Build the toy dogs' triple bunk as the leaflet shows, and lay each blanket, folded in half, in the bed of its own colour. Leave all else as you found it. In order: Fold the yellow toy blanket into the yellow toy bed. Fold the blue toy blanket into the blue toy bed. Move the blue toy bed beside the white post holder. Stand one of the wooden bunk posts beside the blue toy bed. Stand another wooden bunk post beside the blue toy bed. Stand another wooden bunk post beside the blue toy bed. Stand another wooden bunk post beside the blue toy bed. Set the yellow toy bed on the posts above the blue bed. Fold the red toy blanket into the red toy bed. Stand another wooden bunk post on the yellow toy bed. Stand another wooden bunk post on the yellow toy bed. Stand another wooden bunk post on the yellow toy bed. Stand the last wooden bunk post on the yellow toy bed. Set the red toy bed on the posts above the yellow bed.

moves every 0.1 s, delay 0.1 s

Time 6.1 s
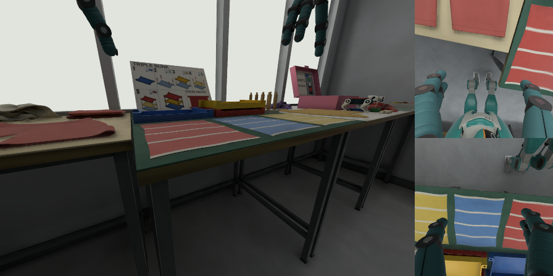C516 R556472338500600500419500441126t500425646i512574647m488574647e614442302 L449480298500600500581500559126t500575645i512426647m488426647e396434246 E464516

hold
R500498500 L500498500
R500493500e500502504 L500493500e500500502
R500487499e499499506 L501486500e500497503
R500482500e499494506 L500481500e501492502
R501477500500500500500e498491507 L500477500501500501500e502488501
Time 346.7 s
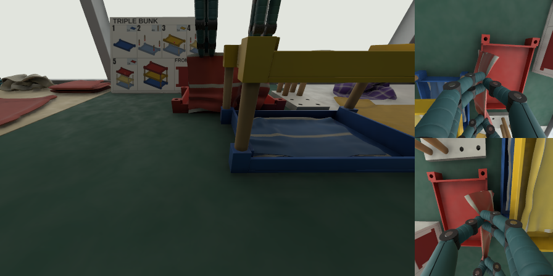C533 R527503343501600507498507400000t500492647i512502647m488504648e588451297 L500500344500600507502493600000t500507647i512494648m488495647e434443304 E500532

R501511514503500500500 L500510515503500500500
R501511515503500500500 L500512515503500500500
R501512515503500500500 L500513515503500500500
R501514514503500500500 L499514515503500500500
R501515514504500500500 L499514514504500500500
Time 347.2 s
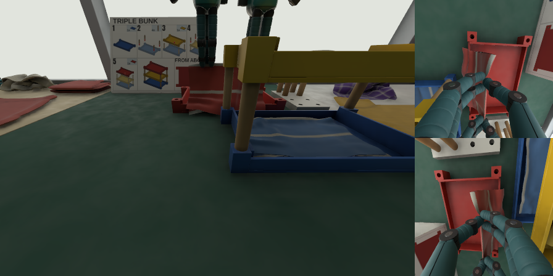C533 R528509351500599512498512401000t500492647i512502647m488504648e586455298 L501507352500599512502488599000t500507647i512494648m488495647e437447305 E500532

R501515514504501500500 L500515514504500500500
R501515514504501500500 L500516515504500500500
R502516514504500500500 L500516515504500500500
R501516514503500500500 L499516515504500500500
R501515515503500500500 L499516515503500500500
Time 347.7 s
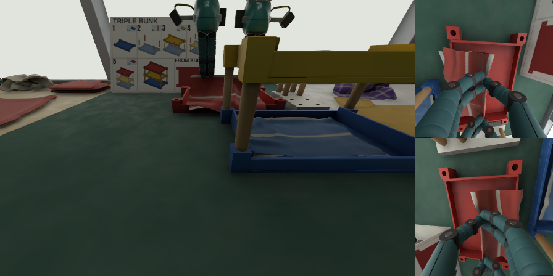C533 R528517358500598518498518402000t500492647i512502647m488504648e585459299 L501515360501598518502482598000t500507647i512494648m488495647e440452306 E500532

R501515515504500499500 L499515515503500500500
R502514515504500499500 L499514515504500500500
R502513514503500500500 L499513515504500500500
R501513514503500500500 L499513514503499500500
R501513513503500500500 L499513514503499500500
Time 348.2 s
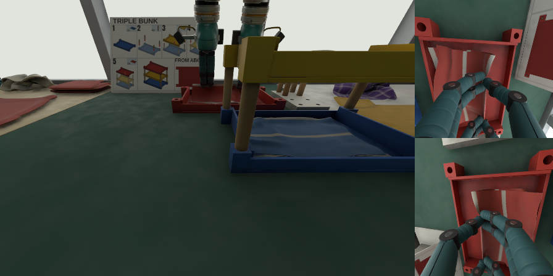C533 R528524367501597524498524403000t500492647i512502647m488504648e581463301 L501523368501597524503476597000t500507647i512494648m488495647e443457307 E500532

R501512513503500500500 L499513514503500500500
R502511512503501500500 L499512513503500500500
R502510511 L499511512
R502508510502500500500 L499509510502500500500
R502505507 L499506506
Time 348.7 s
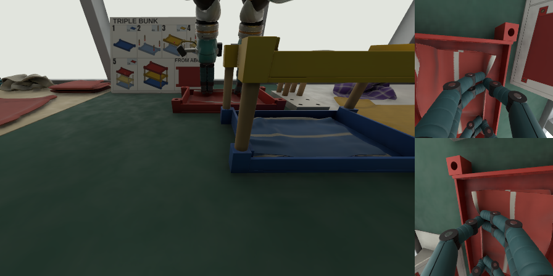C533 R528530373501596528498528404000t500492647i512502647m488504648e578467302 L502529375501596528502472596000t500507647i512494648m488495647e448463306 E500532

R501502502
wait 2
Li500509496m500507497
Rt500505497i500498498m500496497 L499500501t500495497i500504497m500502498
Rt500497498i500507499m500506498 Lt500504498i500496498m500494499
Rt500491499i500514499m500512499 Lt500511499i500490499m500489500
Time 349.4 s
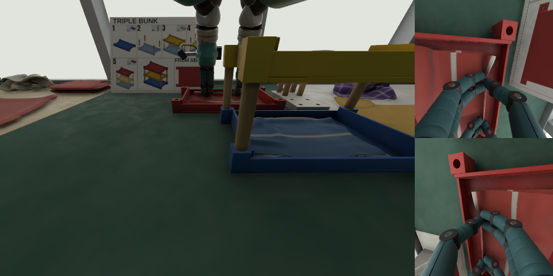C533 R528532375500596529498529404000t500492646i512502647m488504648e577468302 L502530376501596529502471596000t500507647i512494648m488495647e449464306 E500532

Rt500490500i500515500m500513500 Lt500512500i500489499m500488500
Ri500510500 Li500492500
Rm500504500 Lt500503500m500496500
Rt500499500i500501500 Lm500499500
hold
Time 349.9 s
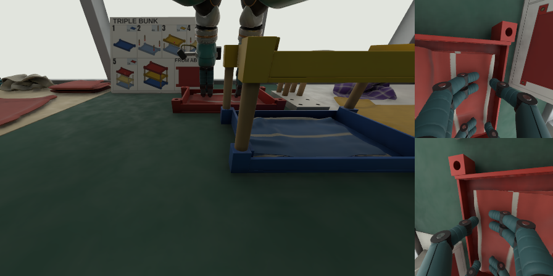C533 R529532375501596529498529404018t500482646i512517646m488517647e577468302 L501530376501596529502471596018t500518646i512483647m488483647e449464306 E500532

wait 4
R500499500 L500499500
R500498500 L500498500
hold
hold
hold
R500491500 L500491500
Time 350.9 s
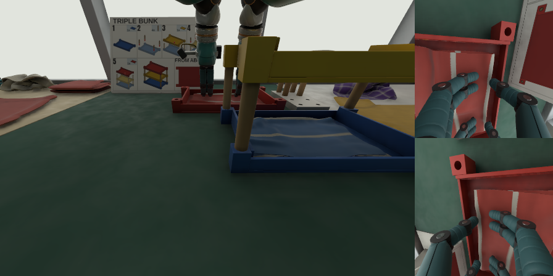C533 R529531375501596529498529404018t500482646i512517646m488517647e577468302 L501530376501596529502471596018t500518646i512483647m488483647e449463306 E500532

R500481500 L500482500
R500475499498500500500 L499476499499500500500
R501474498496500500500 L498476497496500500500
R505473496495500500500 L495474496494500500500
R508473495494500500500 L492473494493500501500
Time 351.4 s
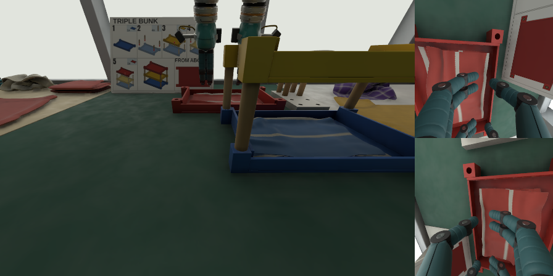C533 R529520374501597526498526403018t500482646i512517646m488517647e577463302 L501519376501597525502475597018t500518646i512483647m488483647e449459306 E500532

R510474494493500500500 L490473493493500501500
R511474493492500500500 L490476491493500500500
R513477492493500500500 L490479491493500500500
R514479491494500500500 L490481490494500500500
R515483491494500500500 L491483490494500500500
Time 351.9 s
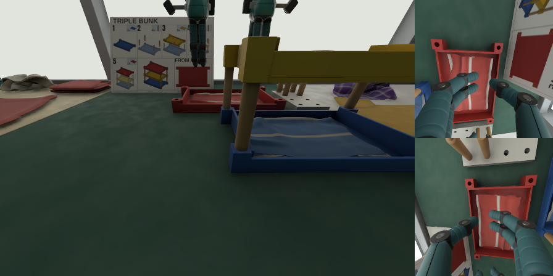C533 R535506370500599513498513401018t500482646i512517646m488517647e577456301 L495506371500599513502487599018t500518646i512483647m488483647e448452306 E500532

R514485493495500500500 L491487491495500500500
R508492496 L495493494497500500500
R503498499498500499500
hold
R499500500500500500500
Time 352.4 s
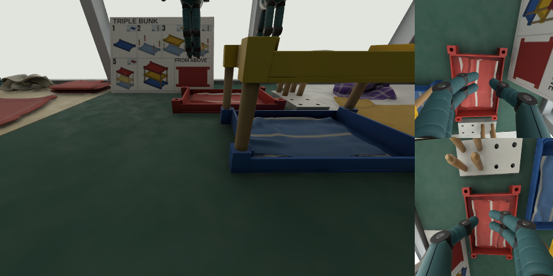C533 R540501367501600507498507400018t500482646i512517646m488517647e579453300 L492501367501600507503493600018t500518646i512483647m488483647e445449306 E500532

hold
hold
R504501500499499500500t500496500i500504500m500504500 L498500500500505500500t500503500i500497500m500497500
R509501499499497500500t500495500i500505500m500506500 L497500500499511501500
R511500499499496500500m500505500 L497500500499514501500
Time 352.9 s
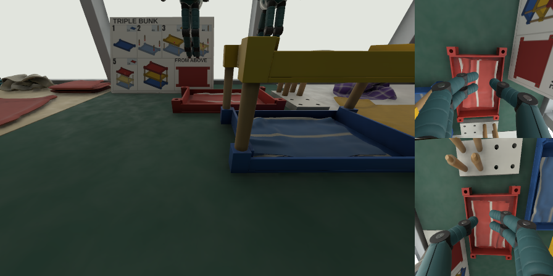C533 R541501367500600506499506400022t500480646i512519646m488519647e579453300 L492501368501600507508493599021t500520646i512482647m488482647e444449306 E500532

R512500499499496500500 L498500500499515501500
R512500499498496500500t500499500 L496500500499516501500
R512500499498496500500i500501500 L496501500499517501500
R513500499498496500500 L496501500499517501500
R513500498498496500500 L497500499499516501500
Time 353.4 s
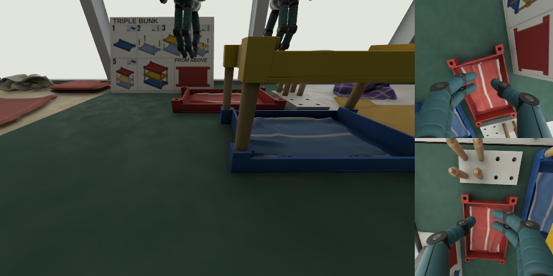C533 R548501366500600503507503400028t500477646i512522647m488522647e583453299 L490501367500600505538495593024t500521646i512480647m488480647e444449306 E500532

R512500498499496500500 L497500499499516501500
R511500499499496499500 L497500500499516500500
R510500499498496499500 L497500500500514500500
R509500499498497500500 L497500500500512501500
L498500500500507501500
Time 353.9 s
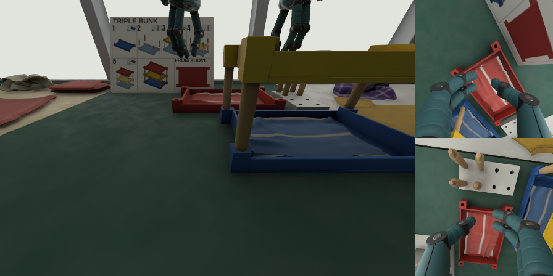C533 R554501365500600500514500401029t500477646i512523647m488522647e585453298 L488501367500600504563497578024t500521646i512480647m488480647e443450306 E500532

R502500500
hold
hold
R505500501500496500500 L499500500499506500500
R511500503500492500500 L498500500499512500500
R515500504500490500500 L498500500499514500500
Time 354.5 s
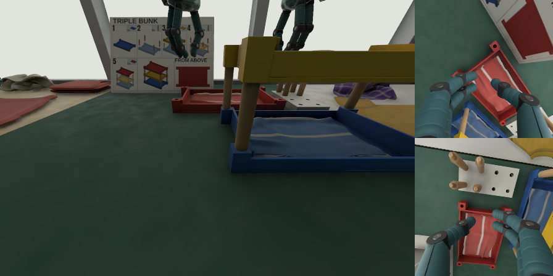C533 R556501365500600500517500402029t500477646i512523647m488522647e586453298 L488501367500600503569498573024t500521646i512480647m488480647e443450306 E500532

R516500504500488500500 L498500501500515500500
R517500504501488500500 L497500501500517500500
R517500505501488500500 L496500501499518501500
R518500505500487500500 L497500501499518501500
R518501505500487500500 L498500501499518500500
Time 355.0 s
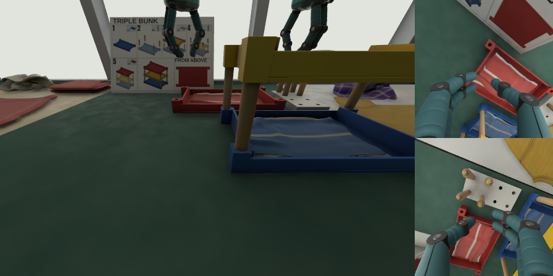C533 R565501367500600500538500408029t500477646i512523647m488522647e588453297 L486501368500600502587499548024t500521646i512480647m488480647e443450306 E500532

R518501505500487500500 L497500501499518500500
R517502504500487499500 L496500500500518500500
R516503504500488499500 L497500500500517501500
R516504504500489500500 L497500501499516501500
R514504504500490500500 L497500501499515500500
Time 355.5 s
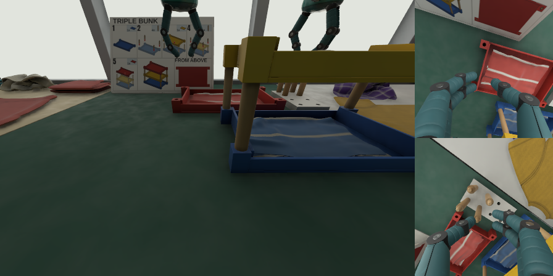C533 R574502370500600500560500420029t500477646i512523647m488522647e588454297 L484501368500600501599500516024t500521646i512480647m488480647e442451306 E500532

R512504503500492500500 L498500501499513500500
R507502502500495500500 L498500501500507500500
L500500500500502500500
hold
hold
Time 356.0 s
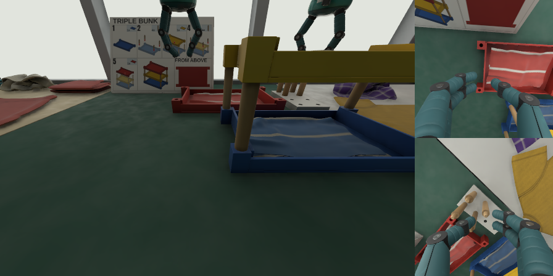C533 R580503371500600500569500428029t500477646i512523647m488522647e588454298 L483501368500600500600500498024t500521646i512480647m488480647e443451306 E500532

R500506500
R500513500
R500518499
R500519500501500500500
R500519500
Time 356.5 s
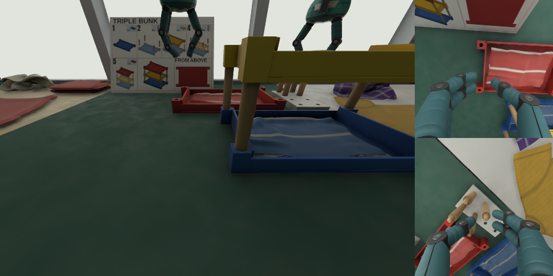C533 R579508371500600500569500428029t500477646i512523647m488522647e589457297 L484501368500600500600500498024t500521646i512480647m488480647e443451306 E500532

R501519500
R501517500
R500515500
R499509500
hold
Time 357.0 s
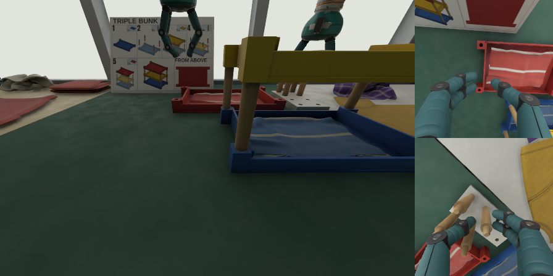C533 R580518371500600501569500428029t500477646i512523647m488522647e591462297 L484501368500600500600500498024t500521646i512480647m488480647e443451306 E500532

R500500500
hold
Rt500504500i500496500m500496500
Rt500511500i500488500m500489500
Rt500508497i500494498m500494498
Rt500502500i500498500m500498500
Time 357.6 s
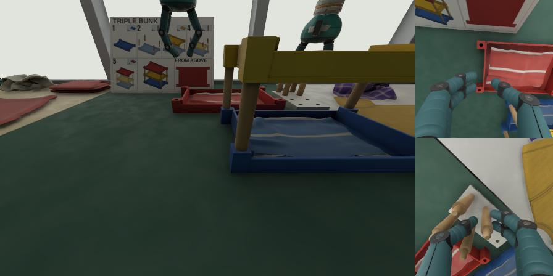C533 R579519371500600501569500428016t500483646i512516647m488517647e591462297 L484501368500600500600500498024t500521646i512480647m488480647e443451306 E500532

Rt500502500i500499500m500499500
Rt500513495i500489497m500489497
Rt500502500i500498500m500498500
Rt500502499i500498499m500498499
Rt500513495i500491497m500489496
